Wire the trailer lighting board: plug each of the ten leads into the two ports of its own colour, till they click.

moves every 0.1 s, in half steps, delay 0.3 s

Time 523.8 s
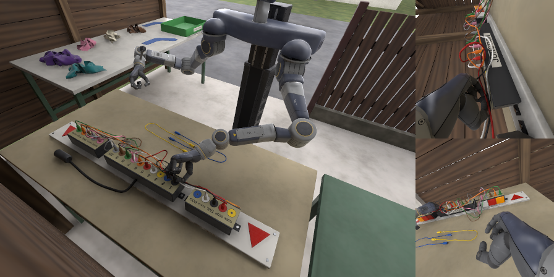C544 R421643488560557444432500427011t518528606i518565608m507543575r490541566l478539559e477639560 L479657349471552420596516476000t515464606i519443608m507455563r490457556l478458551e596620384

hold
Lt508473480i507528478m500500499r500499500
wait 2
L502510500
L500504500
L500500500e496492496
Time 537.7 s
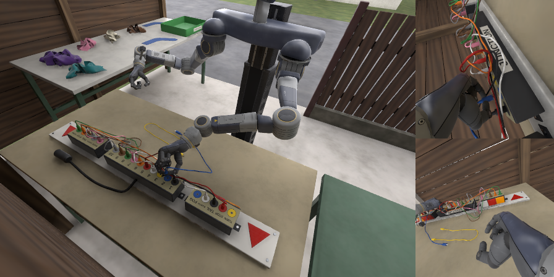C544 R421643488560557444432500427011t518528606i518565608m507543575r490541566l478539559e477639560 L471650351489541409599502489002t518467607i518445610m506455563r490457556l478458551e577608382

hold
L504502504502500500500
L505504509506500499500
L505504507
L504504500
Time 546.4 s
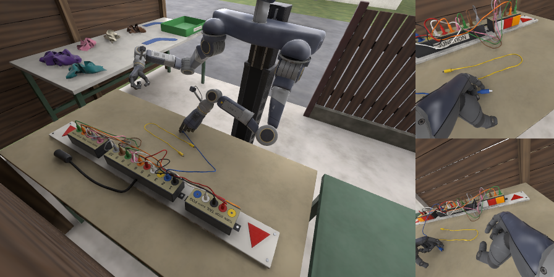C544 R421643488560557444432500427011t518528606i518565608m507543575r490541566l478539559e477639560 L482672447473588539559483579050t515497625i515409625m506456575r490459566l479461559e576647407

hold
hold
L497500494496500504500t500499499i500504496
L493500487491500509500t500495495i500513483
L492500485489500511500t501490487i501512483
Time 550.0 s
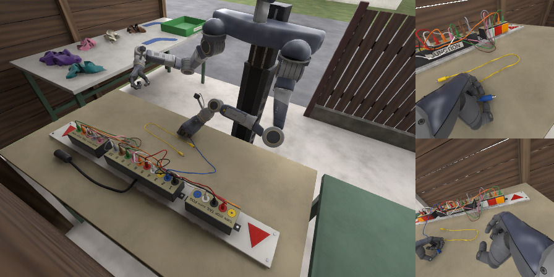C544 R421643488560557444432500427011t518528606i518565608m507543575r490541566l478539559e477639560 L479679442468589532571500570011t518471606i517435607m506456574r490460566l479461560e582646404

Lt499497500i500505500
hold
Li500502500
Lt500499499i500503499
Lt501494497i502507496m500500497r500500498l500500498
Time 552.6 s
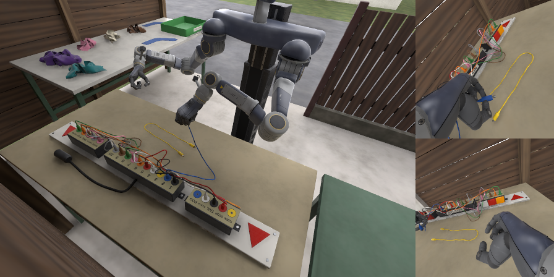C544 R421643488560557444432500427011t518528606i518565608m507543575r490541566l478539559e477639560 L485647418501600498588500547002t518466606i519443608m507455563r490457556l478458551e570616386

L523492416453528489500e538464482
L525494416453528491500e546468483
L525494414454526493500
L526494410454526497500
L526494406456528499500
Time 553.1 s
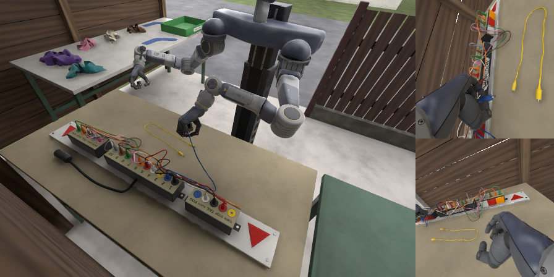C544 R421643488560557444432500427011t518528606i518565608m507543575r490541566l478539559e477639560 L490645393509589456598500521002t518466606i519443607m507455563r490457556l478458551e578604380

L529494401458526499500t500494497i501507497e579486494
L529494399460524502500t500495498i501505498e581486499
L529496401465520504500t500494497i501507497e574496504
L526504404475516503500t500495498i501506497e562502507
L524514408486508502500t500496498i501505497e544506507
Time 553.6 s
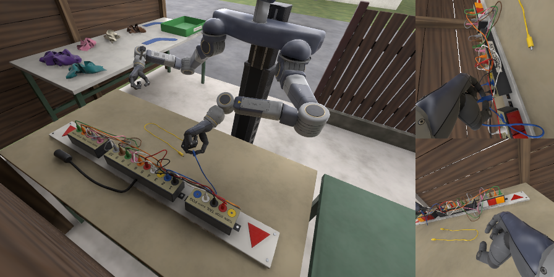C544 R421643488560557444432500427011t518528606i518565608m507543575r490541566l478539559e477639560 L496642367497562422600500496002t518466606i519443607m507455563r490457556l478458551e597599378

L518524428494504501500e523516507
L510536459e509532507
L504532484e500528504
L502516496
Lt500495498i501506498
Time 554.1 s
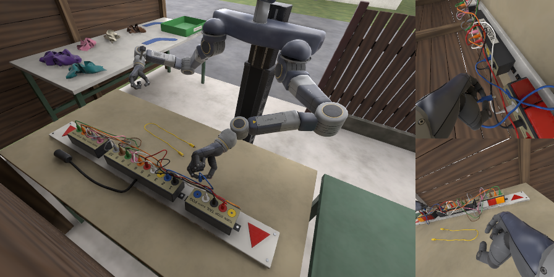C544 R421643488560557444432500427011t518528606i518565608m507543575r490541566l478539559e477639560 L502644341486545412599500484002t518466606i519443608m507455563r490457556l478458551e611600379

L502498502
hold
L500502500502500502500
L496506496504500504500
L495508491503500506500
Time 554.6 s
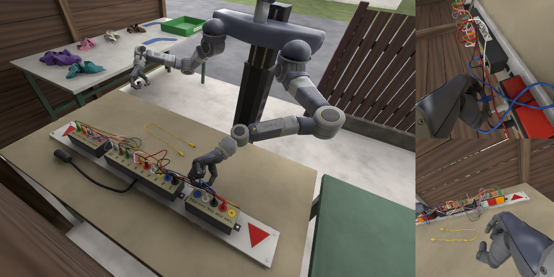C544 R421643488560557444432500427011t518528606i518565608m507543575r490541566l478539559e477640560 L502649339486545412599500484002t518466606i518443608m507455563r490457556l478458551e611603380

L495510491503500506500
L495512493503500506500
L495512493503500506500
L496510496501500506500
L500506498
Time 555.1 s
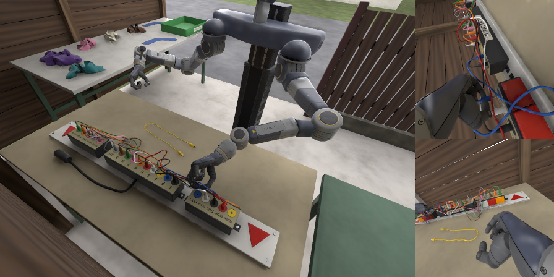C544 R421643488560557444432500427011t518528606i518565608m507543575r490541566l478539559e477640560 L501651338484547413599504484002t518466606i518444608m507455563r490457556l478458551e611607380

L502506500
L502506500
L502508500
L502510500t500493497i501507497
L502512500504500498500t501492496i502508496
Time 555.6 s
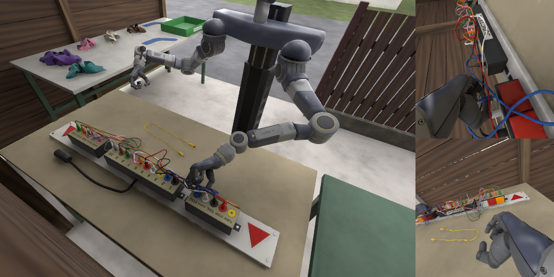C544 R421643488560557444432500427011t518528606i518565608m507543575r490541566l478539559e477640560 L500653336482547414598508484002t518466607i518444608m507455563r490457556l478458551e611612382

L502512500510500497500t501491496i502509495
L502510500512500497500t502490495i502510494
Lt502488495i501511494
L502508500t503487494i502512493
hold
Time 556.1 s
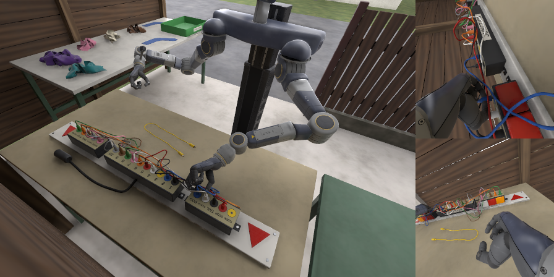C544 R421643488560557444432500427011t518528606i518565608m507543575r490541566l478539559e476640560 L500655337482550415598508484001t516466606i519444608m507455563r490457556l478458551e610611381

hold
L504508500502500502500t504480489i504518488m500500501r500500501l500500501
L504510498502500504500t506472481i506525480
L504514500t506472480i506525479
L504516500500500502500i506526478r500500499l501500499
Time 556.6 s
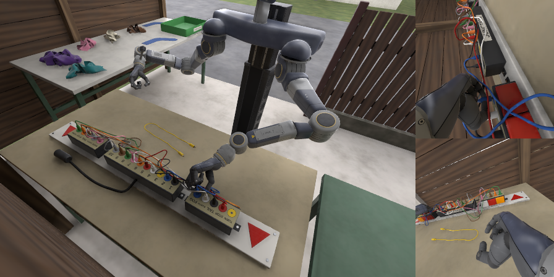C544 R421643488560557444432500427011t518528606i518565608m507543575r490541566l478539559e476640560 L500655337483553417598508484001t515466606i519444608m507455563r490457556l478458551e610609381

L504516502m500500499
L504518502
L504522502
L502526500
hold
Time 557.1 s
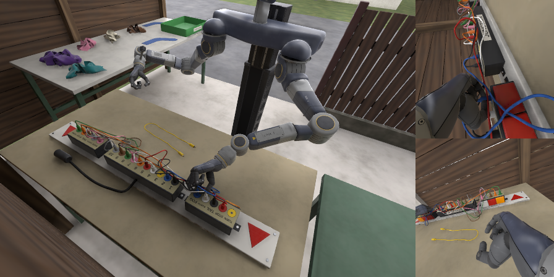C544 R421643488560557444432500427011t518528606i518565608m507543575r490541566l478539559e476640560 L500657337481552417598511484000t515464606i518443608m507455563r490457556l478458551e611612382

L502524500
hold
hold
L500514500
L498506502
L498500500
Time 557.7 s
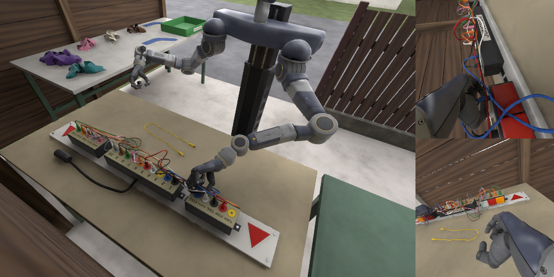C544 R421643488560557444432500427011t518528606i518565608m507543575r490541566l478539559e476640560 L501657337481552417598511484000t514463605i518442608m507455562r490457556l478458551e611614382

L498496500
hold
hold
Lt507473480i506527478l499500500
Lt505480487i504520485m500501503r500501502l500501501
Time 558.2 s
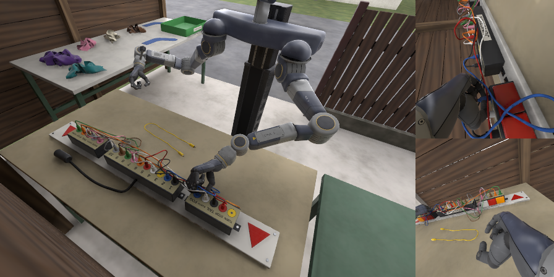C544 R421643488560557444432500427011t518528606i518565608m507543575r490541566l478539559e476640560 L500657336481553417598510485000t515464606i519443608m507455562r490457556l478458551e611612382

Lt504494496i501505495m500501506r500501504l501501503
Lt503506500i499493499m500501510r500503507l501502507
Lt502508501i498491500m500500509r500502507l500501505
Lt502508502i498491501m500500502r500501505
Lt501505501i499493501m500500502l500500502
Lt500501500r500500502
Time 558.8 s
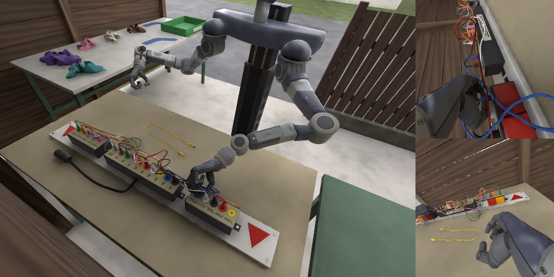C544 R421643488560557444432500427011t518528606i518565608m507543575r490541566l478539559e476640560 L500657336481553417598510484001t516466605i519442607m507457569r490459560l479460554e611612382

R504500496 L504496504t499499499
R513502473504502504500 L508482521l501500501
R526506446509504509500 L514462540t500499500e515470496
R539508420514506516500 L521436551502500500500i500501500
R549508399520508520500 L531420552506496499500i500503500
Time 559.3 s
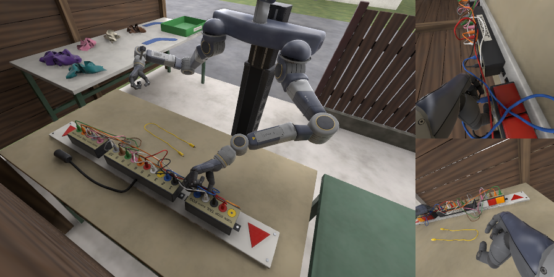C544 R421643487560557444432500427011t518528606i518565608m507543575r490541566l478539559e477640560 L500656337481553417598510484013t517473607i517432608m507457574r490460566l478460558e611612382

R555510385527510525500e484502484 L546428541519490496500
R555512381529512527500e464490480 L559448531533482495500i500502500
R553510385527510527500e445484466 L572468518543476497500
R550510395524510523500e437482451 L581482511549474497500
R539508416516508516500e445484448 L580490505552472500500
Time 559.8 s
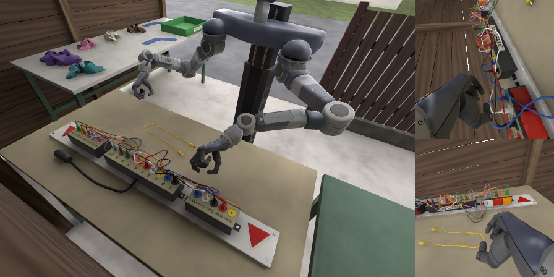C544 R431646465546574452427501431011t518528606i518565608m507543575r490541566l478539559e477643556 L507641349484558420599510488011t517472607i517434608m507457574r490460566l479461559e617596380

R529506441509506509500e463490456 L576496500552472502500
R515504469 L572500500552472506500e553496528
L570502500553472510500e559528529
L568504499553472514500
L569502497551472516500
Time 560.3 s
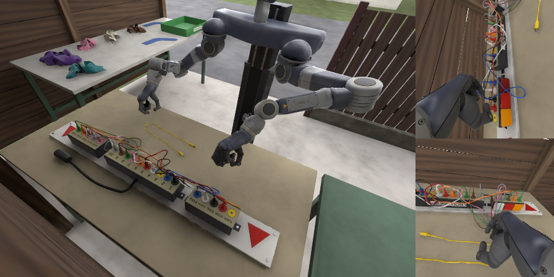C544 R442649440529589465422500437011t518528606i518565608m507543575r490541566l478539559e463638544 L528637353501587451598508516011t517471607i517434608m507457574r490460566l479461559e630576386

L568504499548474517500
L568506499548474519500
L568506499548472523500
L572506500546472525500e543550547
L576508502543472527500e541552553
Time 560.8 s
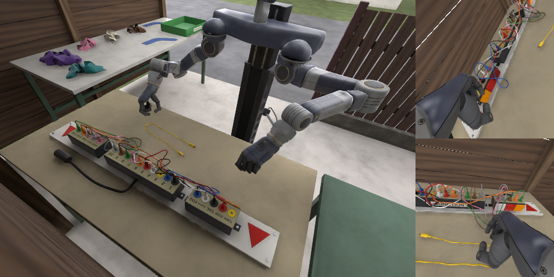C544 R442650438528589465422500437011t518528606i518565608m507543575r490541566l478539559e462639543 L547639354495600497590506544011t517471607i517434608m507457574r490460566l479461559e645585396

L576508502541472531500e538556558
L580508503541474533500e532562562
L586510503539474534500e527558565
L590512506535474534500
L588512508529476531500
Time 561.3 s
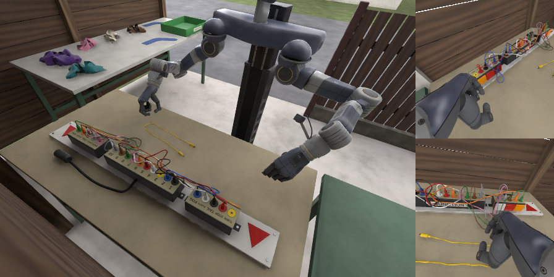C544 R442650438529589465422500437011t518528606i518565608m507543575r490541566l478539559e462639543 L565640355466588533573503568011t517471607i517434608m507457574r490460566l479461559e657600410

L576510506521482526500
L558506504514490518500
L532502503507496509500
L510500503502498502500
hold
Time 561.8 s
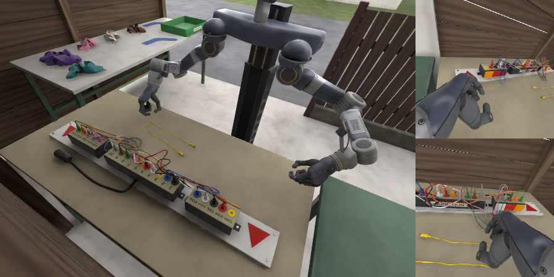C544 R442650438528589465422500437011t518528606i518565608m507543575r490541566l478539559e462639543 L587642356434561544556501583011t517471607i517434608m507457574r490460566l479461559e662615428

hold
hold
hold
R500498504 L500500502
L498500502
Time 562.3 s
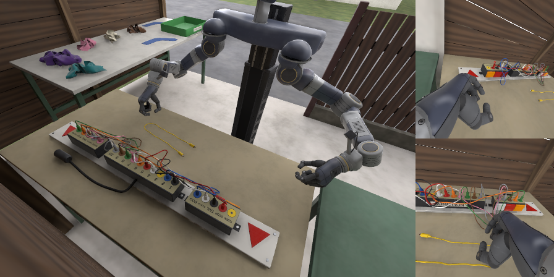C544 R442650438528589465422500437011t518528606i518565608m507543575r490541566l478539559e462639543 L591643357431557544554500584011t517471607i517434608m507457574r490460566l479461559e662617430

hold
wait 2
B500503502
B499515509
B498530518
B497544526
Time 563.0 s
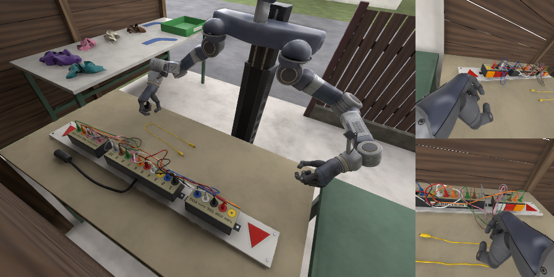C544 R442649439528589465422500437011t518528606i518565608m507543575r490541566l478539559e462639543 L591643357431557544554500584011t517471607i517434608m507457574r490460566l479461559e662617430

B497551531
B497552532
L500498504 B497547528
R493500507500500500500 B498536522
B499521513
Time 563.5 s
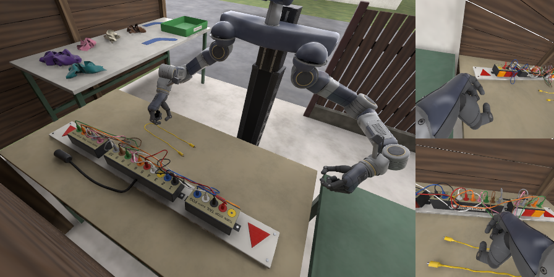C544 R462649420531589467427500432011t518528606i518565608m507543575r490541566l478539559e474639526 L616643349428557539547500588011t517471607i517434608m507457574r490460566l479460559e682617427

hold
hold
hold
hold
hold
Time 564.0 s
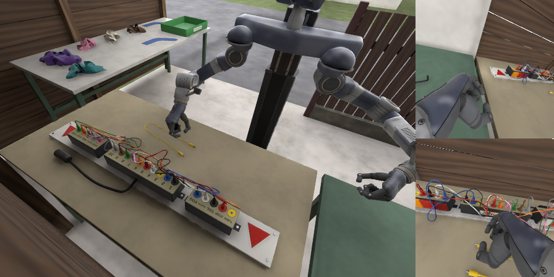C544 R482649403533589470432500427011t518528606i518565608m507543575r490541566l478539559e486638510 L641643343425557534541500591011t517471607i517434608m507457574r490460566l479460559e700617426

hold
hold
hold
R500526502
R500552502
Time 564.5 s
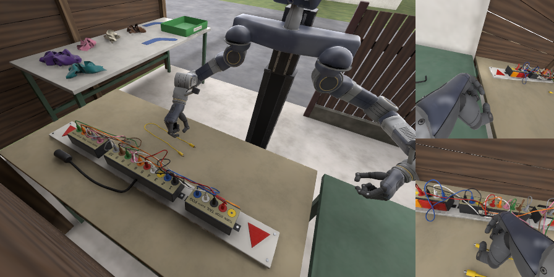C544 R481649404533589469432500427011t518528606i518565608m507543575r490541566l478539559e486638510 L639643344425557534541500591011t517471607i517434608m507457574r490460566l479460559e700617426

R500570500
R500576500500498500500e539530512
R502566500e531522509
R500548502e523518507
R500526502e514510503
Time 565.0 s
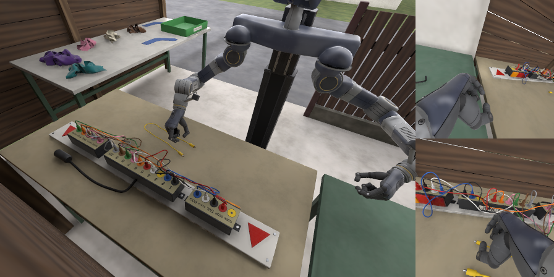C544 R480659404533589469432500427011t518528606i518565608m507543575r490541566l478539559e491643512 L639643344425557534541500591011t517471607i517434608m507457574r490460566l479461559e700617426

R500508502e504504502
hold
hold
hold
hold
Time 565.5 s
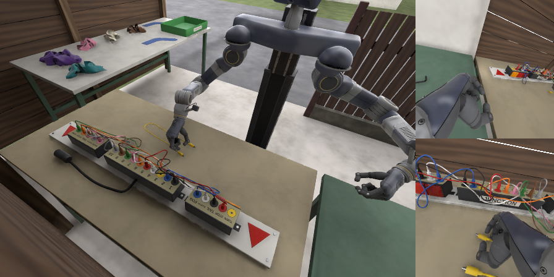C544 R481670404533589470433500426011t518528606i518565608m507543575r490541566l478539559e497647513 L639643344425557534541500591011t517471607i517434608m507457574r490460566l479460559e700617426

R493512493498502500500
R485524486498504500500
R487532489
R491532493500502500500
R494528495
R498520500
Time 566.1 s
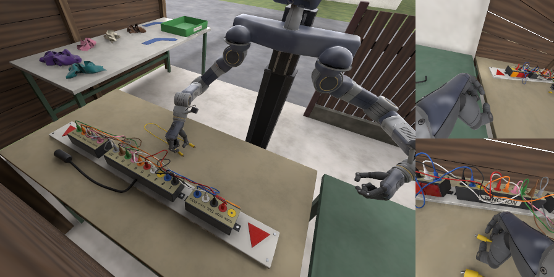C544 R479673402533589469432500427011t518528606i518565608m507543575r490541566l478539559e497648512 L639643344425557534541500591011t517471607i517434608m507457574r490460566l479461559e700617426

R500510502
hold
hold
Rt499504501i500496501
hold
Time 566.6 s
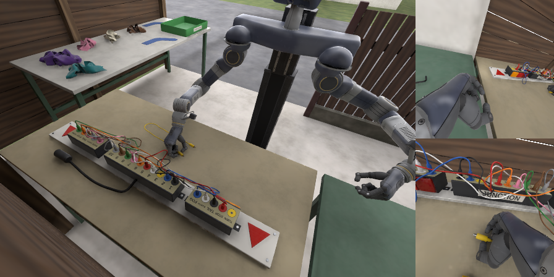C544 R478679401533589468431500428011t518528606i518565607m507543575r490541566l478539559e499650511 L639643344425557534541500591011t517471607i517434608m507457574r490460566l479460559e700617426

Ri501495500
Rt500503500i501495500
Ri501495500
Rt499502500i500495500
Rt500499499i500499499l501500500
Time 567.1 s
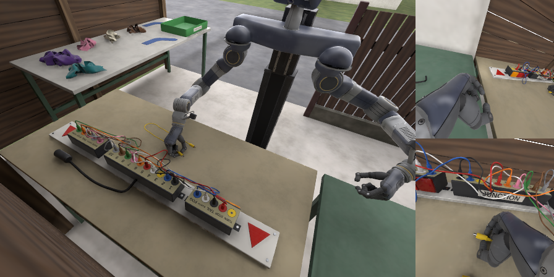C544 R478679401533589468431500428006t518532606i518561608m507543575r490541566l478539559e498650511 L639643344425557534541500591011t517471607i517434608m507457574r490460566l479461559e700617426

Rt500504497i501495497m500500497r500500498l501500499
Rt501509496i502492495r500500497l501500497
Rt501510496i502491495m500500497r500500497
Rt500511495i501490495m500500497r500500497l501500497
Rm500500497r500500497
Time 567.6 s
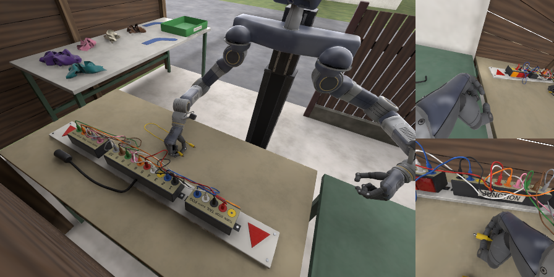C544 R478679400533589468431500428002t518533605i519557607m507543573r490541565l479539558e498650511 L639643344425557534541500591011t517471607i517434608m507457574r490460566l479461559e700617426

Rm500500497r500500497l500501498
Rm500500497r500500497l500500498
hold
R500498502t501510495m500500497r500501497l500501498
R500474502e486488500
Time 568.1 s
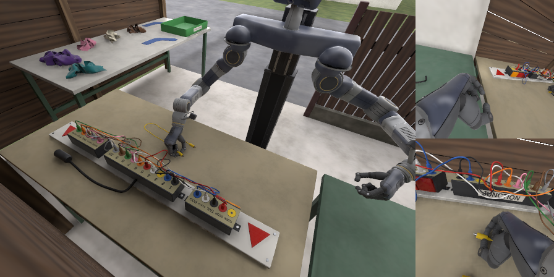C544 R478679401533589468431500428000t518535605i519557607m507543568r490540560l479540554e499650511 L639643344425557534541500591011t517471607i517434608m507457574r490460566l479460559e700617426

R500448502502500502500t501508496i502491496m500500497e472480497
R502434500507498509500t500505498i501494498m500501498r499501499l500501499e455470485
R502432496516496516500t500504498i501495498e439458471
R501432490527494527500m500501499r500501499e423438447
R500434482534492538500t500506497i501493496r500501499e418422425
R499440474536490542500t501504498i501495497e424414407
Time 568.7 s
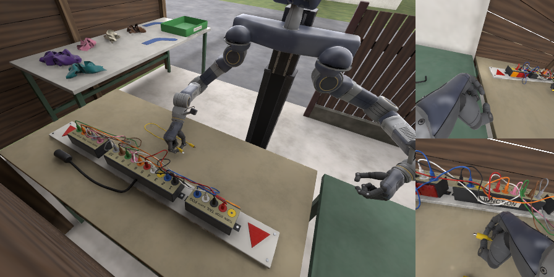C544 R478670401530591471431500427001t518535606i519557608m507544564r490541557l478541552e493646510 L639643344425557534541500591011t517471607i517434608m507457574r490460566l479460559e700617426

R497446470535490544500t501505498i501494497e441412397
R496454465535492544500t501504498i501495497e459416393
R496462461535492544500t500504498e478420391
R494470459535490546500e496428391
R493474455533490546500i501495498e509436398
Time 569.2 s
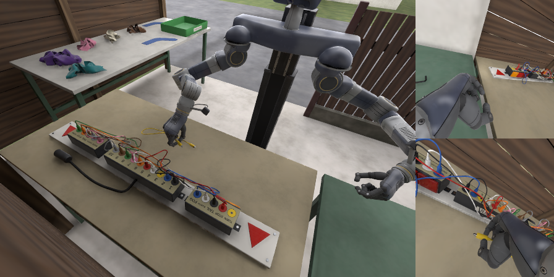C544 R476654396498600501437500422002t518534606i518557608m507545563r490543556l478542551e474625489 L639643344425557534541500591011t517471607i517434608m507457574r490460566l479461559e700617426

R491480453531490546500e521444404
R489484451531490548500i501494497
R487488448531490548500t500506497i501493496
R486490444529490547500t501507497i502492496
R484492444526492543500t501508496i502491495
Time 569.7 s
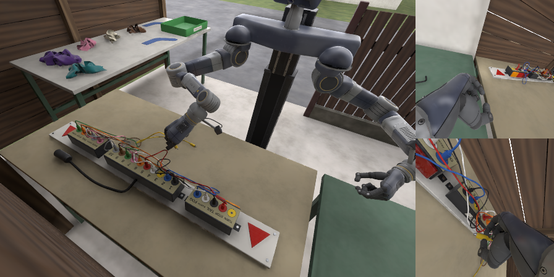C544 R473645385456585530444500417002t518534606i519557608m507545563r490543556l478542551e473606461 L639643344425557534541500591011t517471607i517434608m507457574r490460566l479461559e700617426

R482496444520492536500t501509495i502490494
R479506437512494523500t501511495i501490494e550496449
R475518435505496511500e551506453
R481532454e542518466
R490542479e526524483
